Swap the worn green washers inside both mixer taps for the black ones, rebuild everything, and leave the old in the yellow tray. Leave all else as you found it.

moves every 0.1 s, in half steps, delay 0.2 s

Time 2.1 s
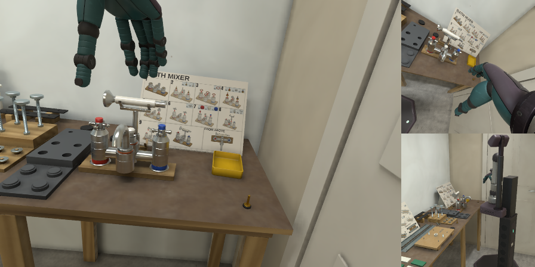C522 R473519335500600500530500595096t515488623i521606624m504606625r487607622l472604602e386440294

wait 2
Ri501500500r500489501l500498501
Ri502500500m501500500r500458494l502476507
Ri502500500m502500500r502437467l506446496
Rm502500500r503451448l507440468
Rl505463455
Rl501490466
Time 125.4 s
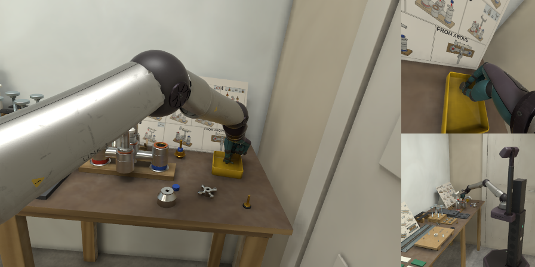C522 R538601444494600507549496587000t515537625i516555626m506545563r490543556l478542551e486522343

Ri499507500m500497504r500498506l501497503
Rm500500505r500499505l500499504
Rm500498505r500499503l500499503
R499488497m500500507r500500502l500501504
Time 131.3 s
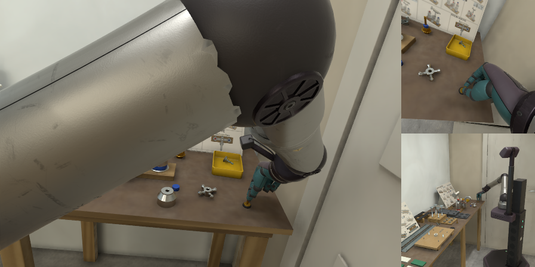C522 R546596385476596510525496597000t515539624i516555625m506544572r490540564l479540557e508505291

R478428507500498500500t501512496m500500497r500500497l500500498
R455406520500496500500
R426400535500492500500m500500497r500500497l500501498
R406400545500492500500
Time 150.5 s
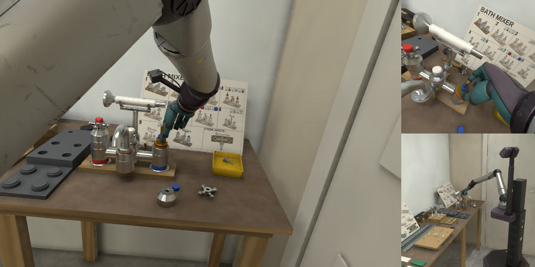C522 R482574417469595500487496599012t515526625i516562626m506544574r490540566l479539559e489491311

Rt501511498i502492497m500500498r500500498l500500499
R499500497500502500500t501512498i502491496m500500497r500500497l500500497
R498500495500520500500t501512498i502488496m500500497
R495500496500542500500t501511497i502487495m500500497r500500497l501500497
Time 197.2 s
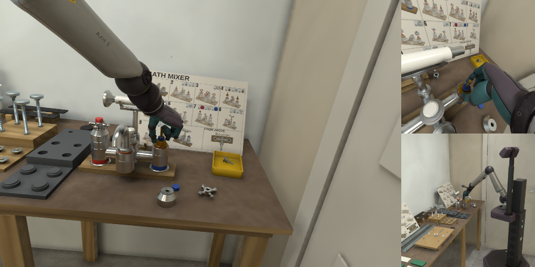C522 R481576416483595525577497564016t515525625i515569625m506544572r490540564l479539558e440475320

R506492502504432501500e644518460
R505492504504430501500t500504500i500498500m500500501r500500501l500500501
R504492506503428503500t501509499i501493499m500500499r500500499l500500499
R504494506503418503500t501513497i502488497m500500497r500500497l501500497
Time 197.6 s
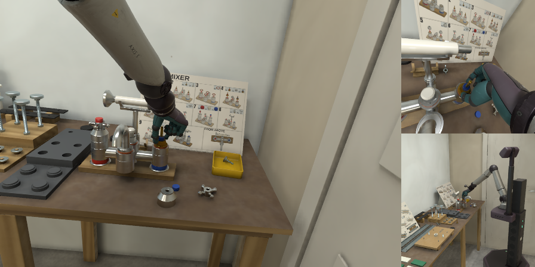C522 R481576416476596517551497586015t515526624i515569625m506544573r490540565l479539558e462476314

R504494506503418503500t500497500i500502500m500500502r500500501l500500501
R505494504503438503500i499506501m500500502l500500502
Rt498494501i498507502l500500502
Rt498496501i499502501m500500501l500500501
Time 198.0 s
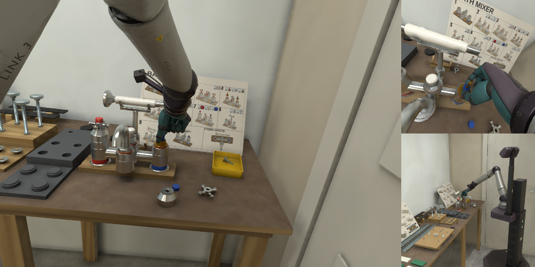C522 R481575417470595506511497599011t517528624i516565624m506544573r491540564l479539558e479484312

Rt499498500
R501498498t500501500
R501498498500500500500
Rt500506500i500494500
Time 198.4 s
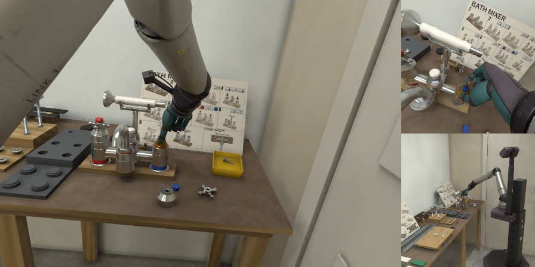C522 R481575417469595504501496600018t515523625i515569626m507544574r490540566l478539559e481485312

hold
Rt500506500i501493500
Rt500500499i501493500
Rt500499500i501494500
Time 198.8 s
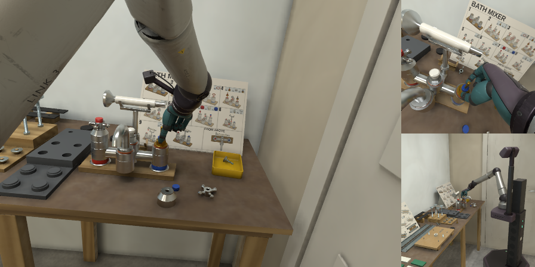C522 R481575417469595504501496600011t515527625i515564626m507544574r490540566l478539559e481485312

Rt500504499i500496499
Rt501513497i502489496m500500498r500500498l501500499
Rt501521494i503482492m500500497r500500497l501500497
R501500498500506500500t501515496i502486495m500500497
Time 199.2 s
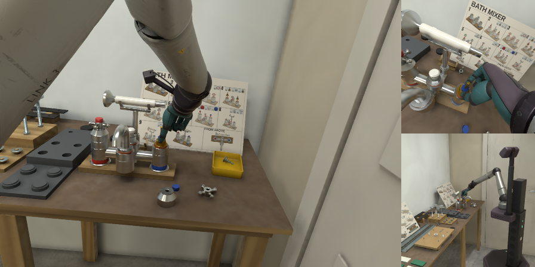C522 R481575417469595504501496600008t515529624i516560626m507544574r490540565l479539559e481485312

R501500496500524500500t500510498i501491497m500500497r500500497l501500497
R499500496500548500500m500500497r500500497
R498502493500574500500t501511497i502489496m500500497l501501498
R497502490501588498500t501514496i502486495m500500497r499500497l500500498
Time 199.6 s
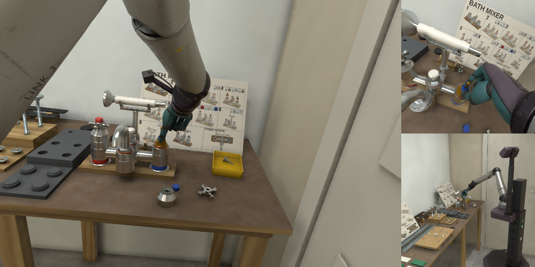C522 R482575417469595506511497599007t515530624i516560625m507544570r491540561l480539556e479483311

R497502490501586498500t502516495i503484494m500500497l500500498
R496500492501578498500t502518494i503482493m500500497r500501497l500500498e360466529
R496502492503568499500t503520494i504480492m500500497r500501498l500501498
R496502494503564499500t503521493i504479491m500500497
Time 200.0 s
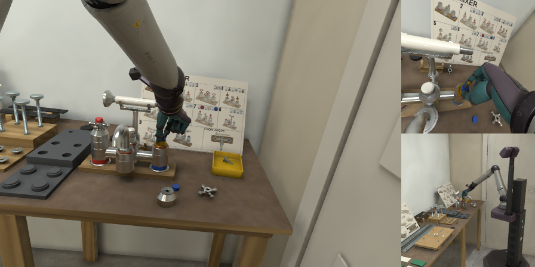C522 R482575416475595518553497585006t515531624i516560625m507544566r490540558l479539553e459475314

R496502494502562501500m500501498r500501499l500501499e352504545
R495500496500562500500m500501498l500501499e350516546
R494500498501562498500
R494502498499572497500t505519494r499501499l500501499e340546549
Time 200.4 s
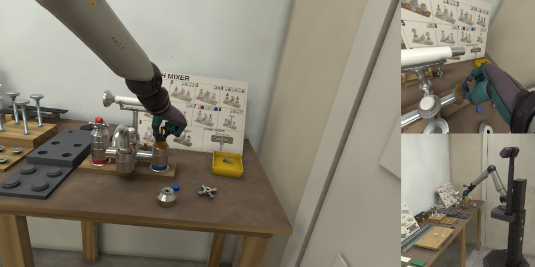C522 R482575416482595526578498563005t513532623i520560626m507545563r490541557l478541551e438475320

R492502497499586497500
R492500499499602496500t507519494r499501499
R490498499501610496500
R489498500502614494500
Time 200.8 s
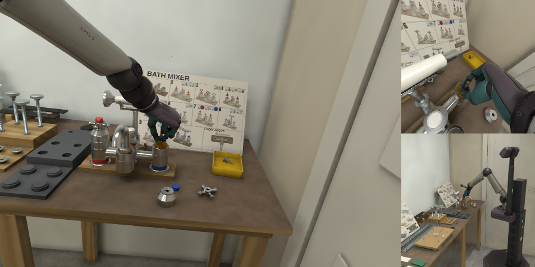C522 R481575415494595530597499525005t513532623i521560626m507545562r490542556l478542551e414483328

R490498503501616496500t508519494
R491500501499608496500t511519494i499478490
R491500501499594497500
R494500500499568497500t515518494i498479491
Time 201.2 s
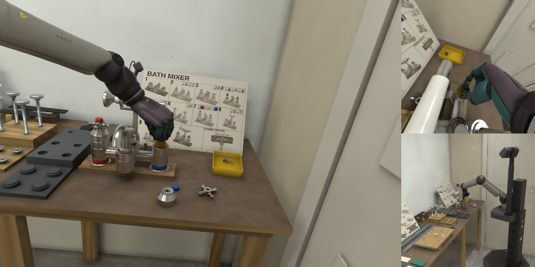C522 R481575416513595528594497466004t509534623i521559626m507545562r489543556l478542551e398501339

hold
R498502499500520500500
Rt516518494i504480492
hold
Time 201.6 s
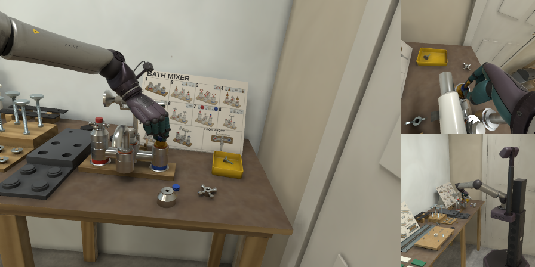C522 R480575415522595522580496440003t511534623i516559625m507545562r489543556l478542551e398509345

hold
Rt512517494
Rt506508498i500490497
Rt500499500i499500500
Rt500497500i500502500
Rt501495500i500504500
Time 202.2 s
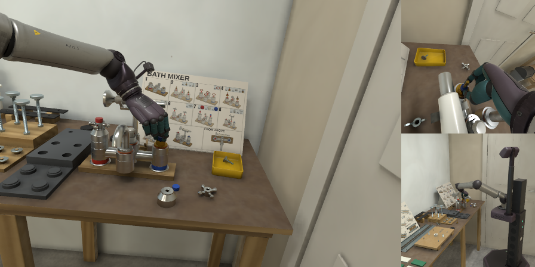C522 R480575415522595522579496439004t511534623i517560626m507545562r489543556l478542551e399509345

Rt503490501i500510500m500499503r500499502l500499502
R501500498t505489501i499510499m500498507r500499504l500499503
Rm500498508r501497505l501498506
Rt502498501i499501500m500499507r500499506l501499504
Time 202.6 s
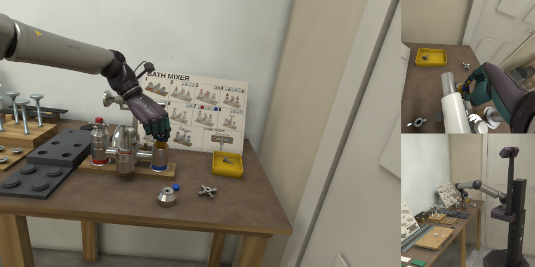C522 R480575416522595522579496439015t512526624i517568626m507544564r490542557l478541552e399510346

R501484496t500501500m499501505r500500504l500500502
R501462498t500502500r500501503l500500502
R501442498r500500502
R501432498m500500501r500500502
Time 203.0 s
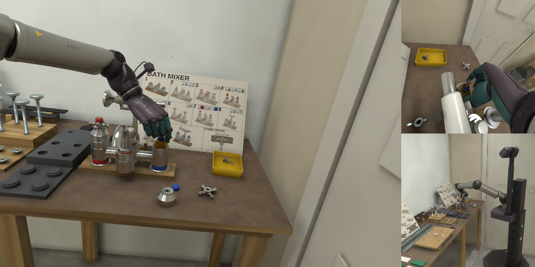C522 R480574416522595522579496439021t515522624i516572626m506543573r490541563l478540556e399509345

R501442496l501500502
Rr500500501
hold
hold
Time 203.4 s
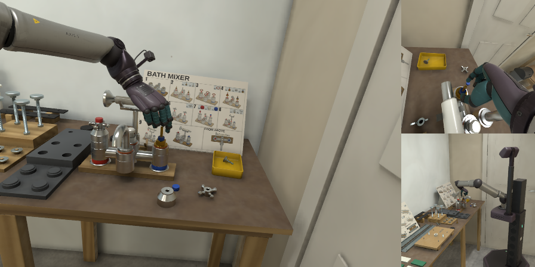C522 R480565416522595522579496439020t515523624i516572626m506543574r490541565l479540559e400505343

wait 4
R503498497
hold
hold
R503500497
hold
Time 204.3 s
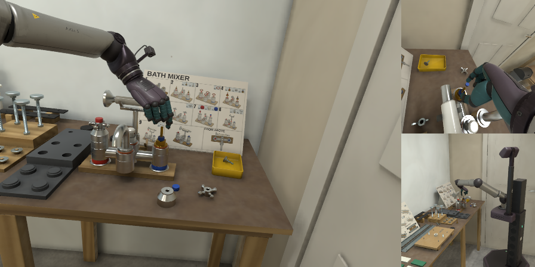C522 R480564416522595522579496439020t515523624i516571626m506543574r490540566l479540559e400505343

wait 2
R512520466500482500500t500493500i499507499
R523546434497464501500t500482500i499517499
R535572396497444503500
R540588374495432502500i500510500
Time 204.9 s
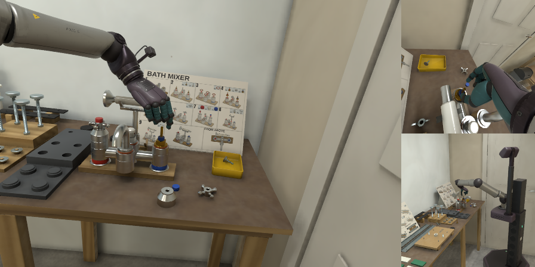C522 R481565414521595523582496442025t515519624i515575625m506543574r490540566l479540559e398503341

R544598363495424502500
R543602360496422501500
R538592374496428501500
R529576394496440499500
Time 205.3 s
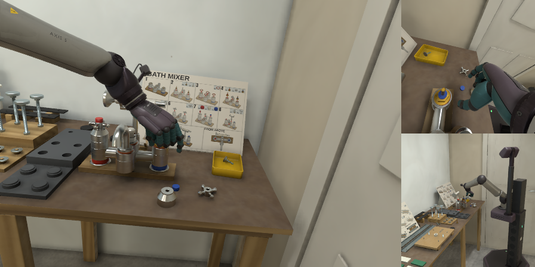C522 R487579396510596526597496474047t515505624i515589625m506543574r490540566l479540559e399491330

R519548428498460499500
hold
hold
hold
